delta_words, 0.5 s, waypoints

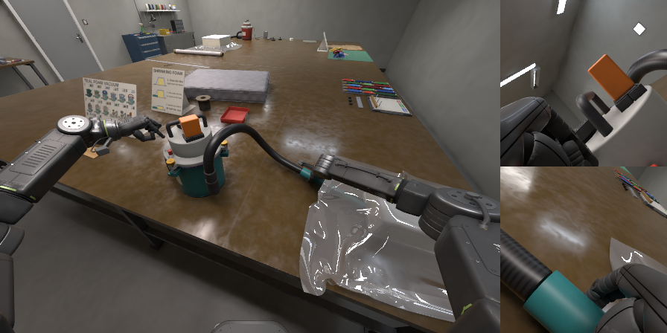R 274 549 507, -14 98 11, 58 -1 81, 25, tips 15 18 104, 19 57 105, 7 54 105, -9 37 47, -18 35 43. L -304 315 490, 53 77 36, -63 64 -43, 0, tips 18 -37 68, 14 -40 104, 5 -37 62, -9 -34 56, -19 -33 50. Base. Head 0 43. Camera 568, 0 68 73, 100 0 0

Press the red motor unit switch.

R right 0 tipaway 0 open 9t500495500i500506500m500507500r500499501l501500500 L right 1 away 1t500499500i499499501m500501500r500500500l500501500 B500501500 E501500
